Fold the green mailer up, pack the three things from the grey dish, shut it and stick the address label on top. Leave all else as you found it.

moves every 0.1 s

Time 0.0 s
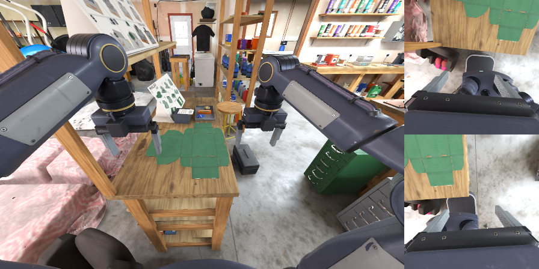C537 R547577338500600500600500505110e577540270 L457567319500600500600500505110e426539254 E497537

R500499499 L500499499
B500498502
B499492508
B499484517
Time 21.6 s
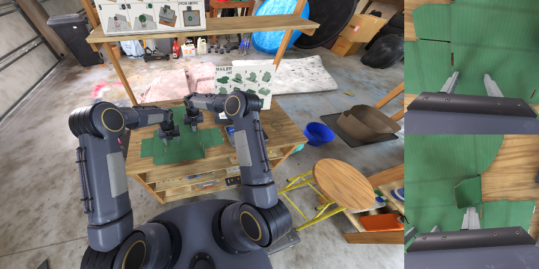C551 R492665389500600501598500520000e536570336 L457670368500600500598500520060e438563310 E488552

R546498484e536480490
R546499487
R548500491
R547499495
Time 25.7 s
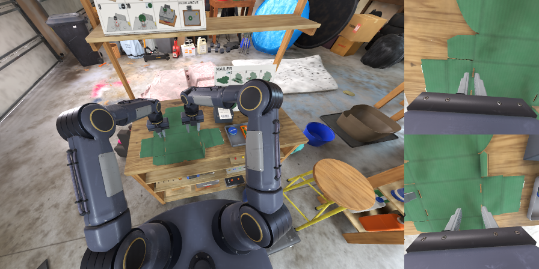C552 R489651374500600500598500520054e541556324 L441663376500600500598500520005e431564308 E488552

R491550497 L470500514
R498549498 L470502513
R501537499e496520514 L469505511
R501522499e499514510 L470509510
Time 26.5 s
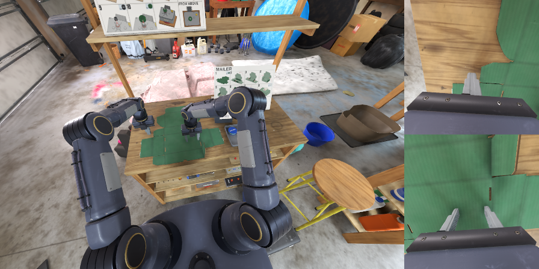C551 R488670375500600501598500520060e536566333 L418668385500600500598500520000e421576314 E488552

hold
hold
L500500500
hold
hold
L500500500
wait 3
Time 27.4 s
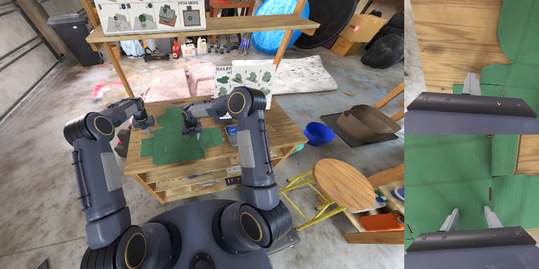C551 R488670375500600500598500520060e536566333 L418668385500600500598500520000e421577314 E488552

R507495501500500500460 L513490494500500500540
R516478503500500500460 L525481488500500500540
R533474506501500501460 L536482483500500500540
R547483506 L541491479500500500540
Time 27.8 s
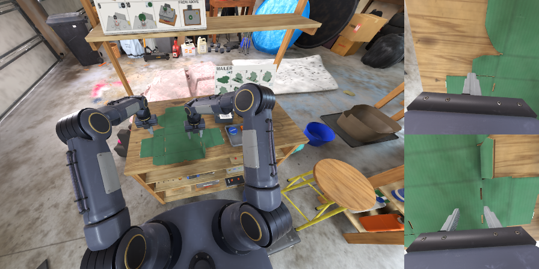C552 R495664375500600500598500520050e542561329 L428663380500600500598500520000e425569309 E488552

R554492509500500500460 L543497479500500500540
R553495510499500499464 L542499481500499500540
R554497510 L542500481500500500535
R552499509500500500500 L540502482
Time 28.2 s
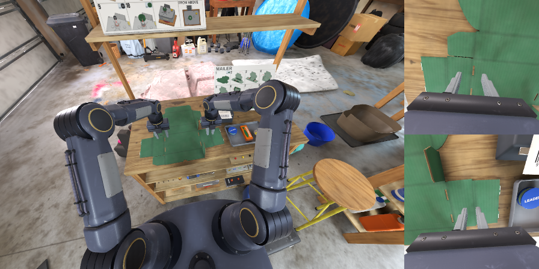C552 R517661380500600500598500520013e555559326 L446662372500600501598500520054e432562307 E488552

R553500510 L535510484e512499503
R551501509 L528518488
R531506505 L515519493
R510511501 L504516497
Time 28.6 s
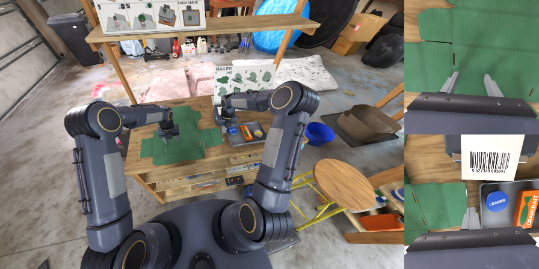C552 R536663384500600500598500520000e564559325 L457668368499600500598500520060e436562308 E488552

R500514499 L499515499
R498514499 L499515499
R499509500 L499516499
R499503501
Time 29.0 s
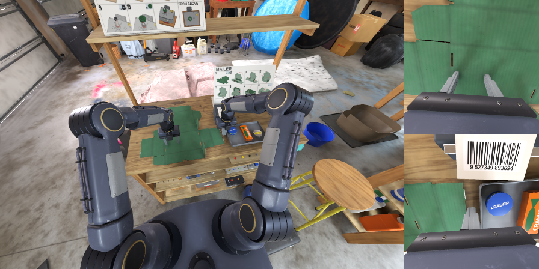C551 R537668384500600500598500520000e564562329 L457670369500600501598500520060e437564310 E488552

hold
hold
R499503500
R499506500
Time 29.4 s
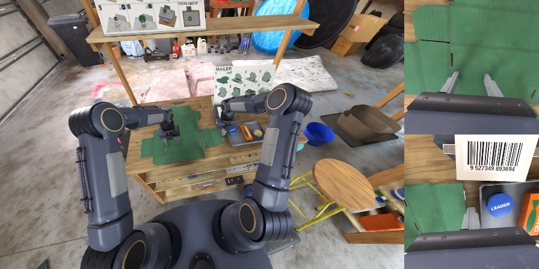C551 R536669385500600500598500520000e564562329 L457670369500600501598500520060e437564310 E488552

R498506500
R498504500
R495502499
R494500499e500501501
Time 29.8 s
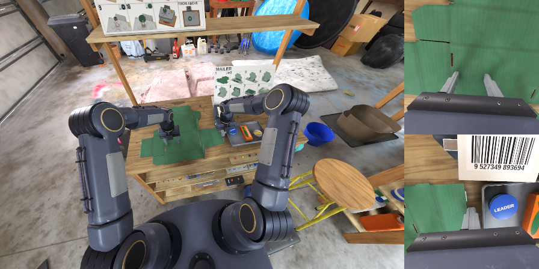C551 R535671384500600500598500520000e563563330 L457670369500600501598500520060e437564310 E488552

R495500499e501501500
Re501501500
hold
R496500499
R496499499
R496497499
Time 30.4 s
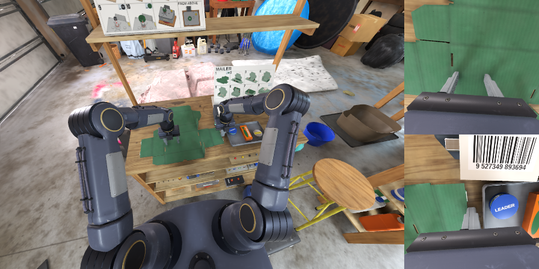C551 R535671384501600500598499520000e563563330 L457670369500600501598500520060e437563310 E488552

R495494499
R495490499
R494485499
R493479498
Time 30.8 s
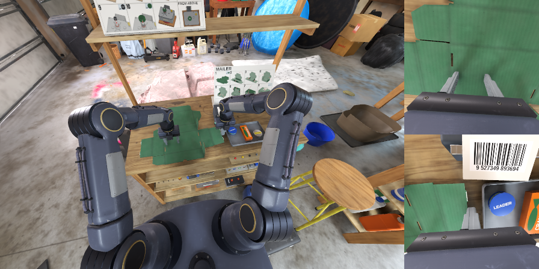C551 R535667384501600500598499520000e563562328 L457670369500600500598500520060e436563310 E488552

R491475498
R488472498
R485471497
R482472496
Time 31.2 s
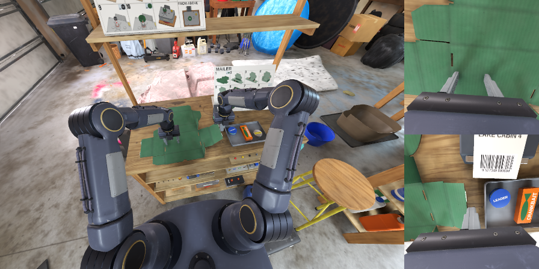C551 R531656383501600500598499520000e562557325 L457670369500600501598500520060e437563310 E488552

R480474496
R479478496
R477480496
R476482495
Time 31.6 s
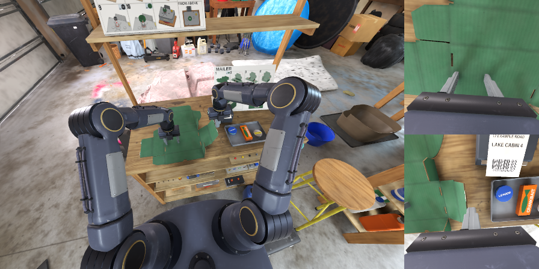C551 R523646382501600500598499520000e559553322 L457670369500600501598500520060e437563310 E488552

R478486496
R485492497
hold
hold
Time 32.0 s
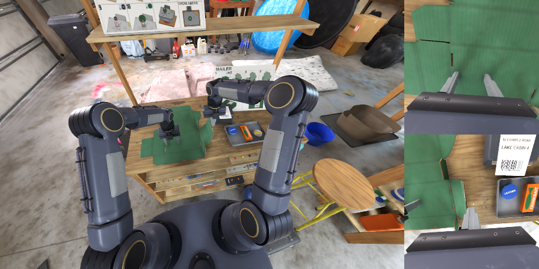C551 R518642381501600500598499520000e557552321 L457670369500600501598500520060e437563310 E488552

hold
R487490498 L497502500
R474483495500500500540 L494489502499500500460
R461491492500500500540 L486481506500500500460
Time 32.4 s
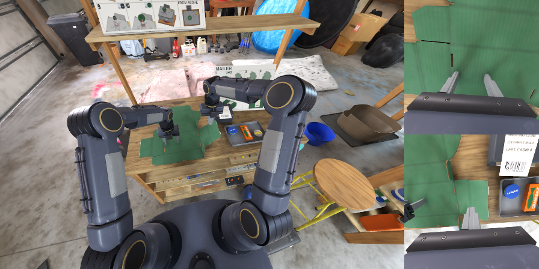C552 R512638379500600500598500520000e555551319 L456668368500600499598500520060e436563308 E488552

R455506488500500500540 L480479509501500500460
R452518488501500500540 L474487512501500500460
R455526490501500500539 L470495514500499500463
R466536493 L469499514
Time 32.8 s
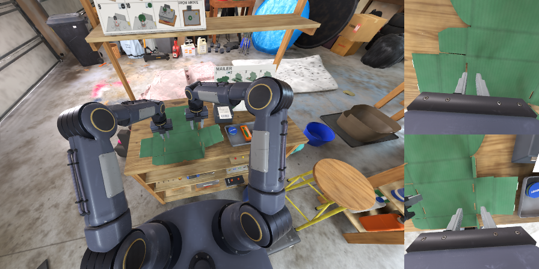C552 R493645375501600500598499520049e544554323 L446663373500600500598500520020e432563308 E488552

R479544495e483521518 L469500515500500500500
R491550497 L470501514
R498549498 L470502513
R501537499 L470505512
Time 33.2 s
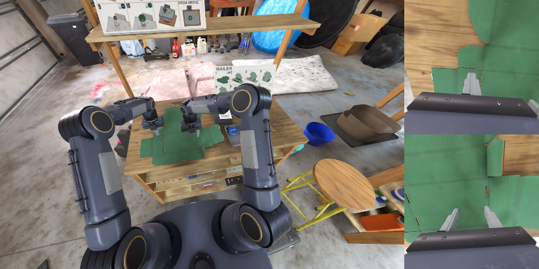C552 R488665374501600500598499520060e537563330 L433663380500600500598500520000e427568310 E488552

R501523499 L469509510
R500515499 L470511509
R501514499 L472511507
R501515499 L482507505
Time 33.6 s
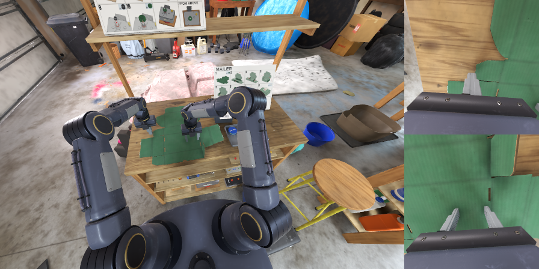C551 R488670375500600501598500520059e536566332 L420668384500600500598500520000e422576314 E488552

R501515499499500500500 L494503503
hold
hold
hold
hold
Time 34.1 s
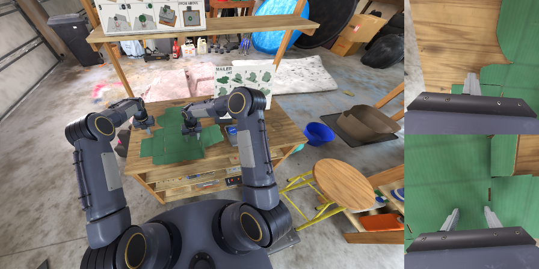C551 R488670375500600500598500520059e536566333 L419668385500600500598500520000e421577314 E488552

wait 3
L503502500
L506505501
L505506501
L503504501
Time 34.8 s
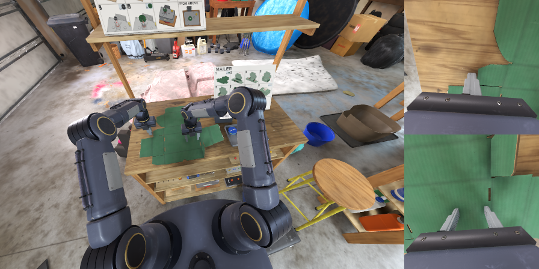C551 R488670375500600500598500520059e536566333 L420670386500600500598500520000e422578315 E488552

L505502501
L508500501
L506499501
L504497501
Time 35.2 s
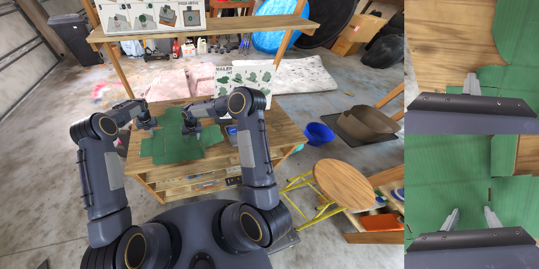C551 R488670375500600500598500520059e536566333 L422671386499600500598501520000e423579316 E488552

L504494501
L505492501
L506490501
L507487501
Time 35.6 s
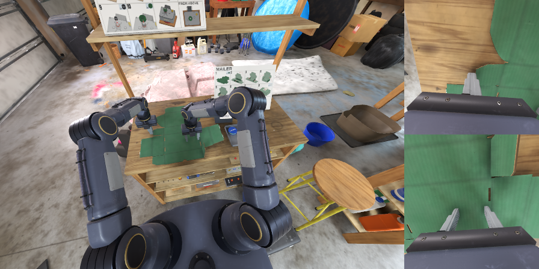C551 R488670375500600500598500520059e536566333 L422668386499600500598501520000e424577315 E488552

L509485501
L511484502
L515483503
L519483504
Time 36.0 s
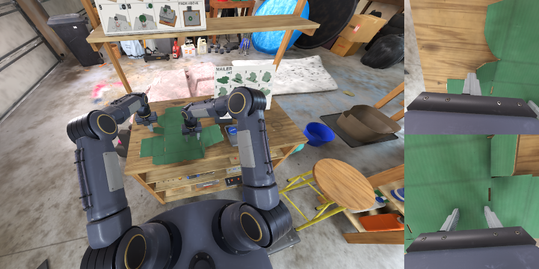C551 R488670375500600500598500520059e536566333 L424661387499600500598501520000e425574314 E488552

L523485504
L526488505
L529493506
L530499506
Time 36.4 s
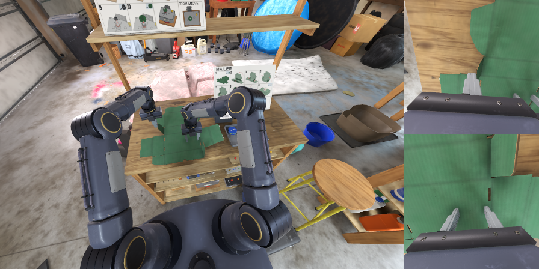C551 R488670375500600500598500520059e536566333 L434655389499600500598501520000e430572315 E488552

L529505506
L526508505
L522516504
L518521503
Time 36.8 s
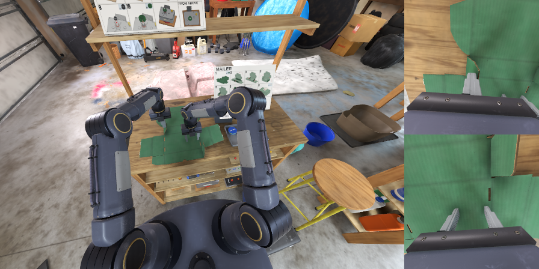C551 R487670375500600500598500520059e536566333 L445659391500600500598500520000e436575317 E488552

L512523502
L508520502
L504516501
L503511497
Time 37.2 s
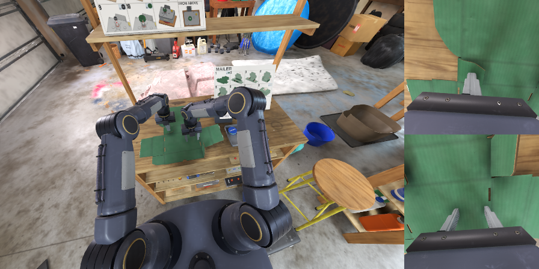C551 R487670375500600500598500520059e536566333 L449667392500600500598500520000e438580320 E488552

L502500482
L500490465
L492489457
L483494457
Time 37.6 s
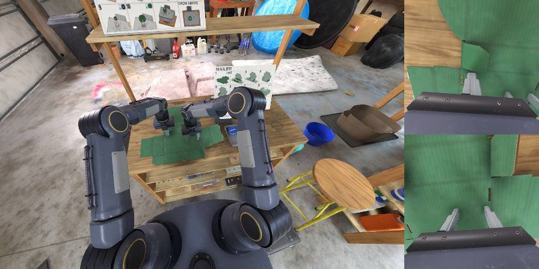C551 R487670375500600500598500520059e536566333 L448665380500600500598500520000e434568313 E488552

L477498459
L476499460e478478475
L476501460
L477502459
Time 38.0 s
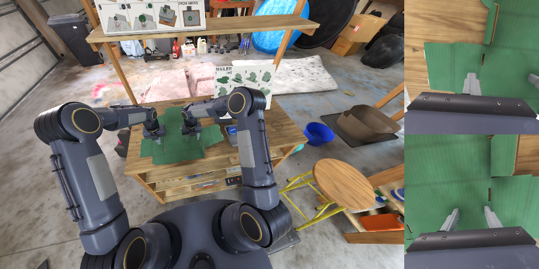C551 R488670375500600500598500520059e536566333 L438665362500600500598500520000e426558302 E488552

L479503457
L481505456
L483506458
L485506461
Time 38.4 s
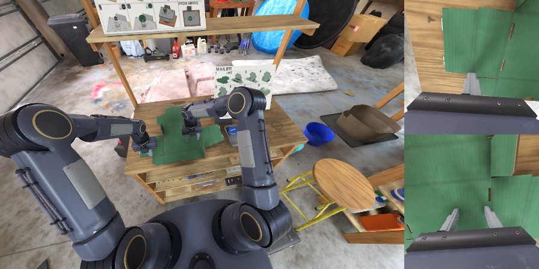C551 R488670375500600500598500520059e536566333 L430667344500600500598500520000e421551292 E488552

L490503475
L497501492
hold
hold
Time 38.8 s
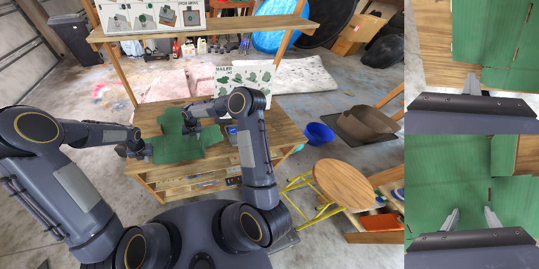C551 R488670375500600500598500520059e536566333 L428668337500600500598500520000e419549288 E488552

hold
hold
L505503502
L508506503500501500500
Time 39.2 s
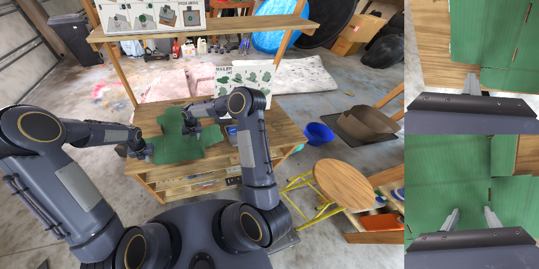C551 R488670375500600500598500520059e536566333 L429669338500600500598500520000e420549289 E488552

L507507502
L504505501
L505503501
L507501502
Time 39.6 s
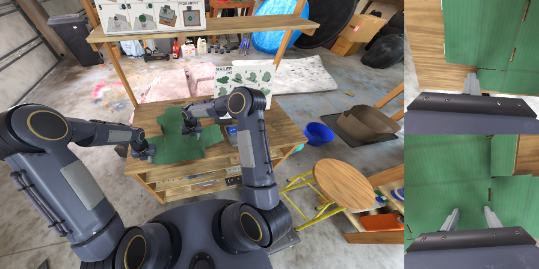C551 R488670375500600500598500520059e536566333 L431671338500600500598500519000e421551291 E488552

L507499502
L505497501
L505495501
L505493501
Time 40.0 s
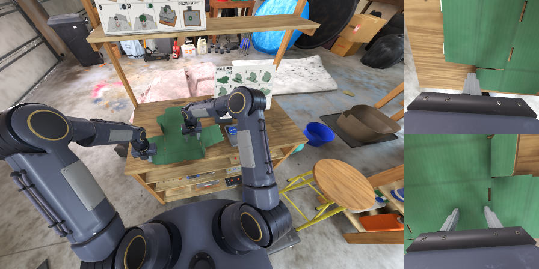C551 R488670375500600500598500520059e536566333 L431669338499600500598501520000e422550291 E488552

L506490501
L507488502
L509486502
L512484503
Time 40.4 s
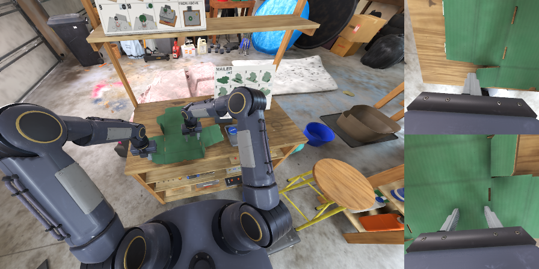C551 R488670375500600500598500520059e536566333 L433664339499600500598501520000e422548288 E488552

L515483503
L519484504
L523485505
L526489505
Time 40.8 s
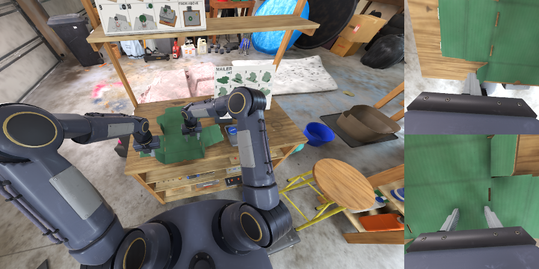C551 R488670375500600501598500520059e536566333 L440657340499600500598501519000e425545285 E488552

L528493505
L528496506500501499500
L527502506500508499500
L526508505500515500500
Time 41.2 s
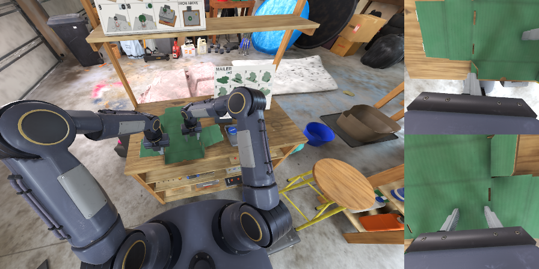C551 R487670375500600500598500520059e536566333 L451656342500600500599500512000e429545288 E488552

L522516504500519500500
L518522504500520500500
L512522503500520500500
L508520501500520500500
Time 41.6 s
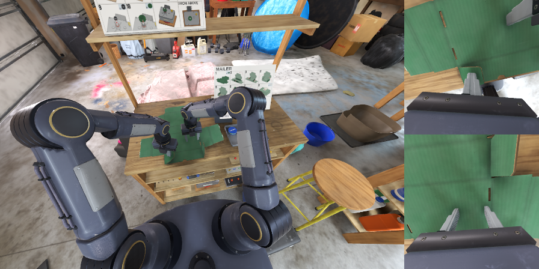C551 R487670375500600500598500520059e536566333 L458664344500600500598500482000e432550295 E488552

L505517501500520499500
L503513499500520499500
L502505494500519499500
L502500486498518498500
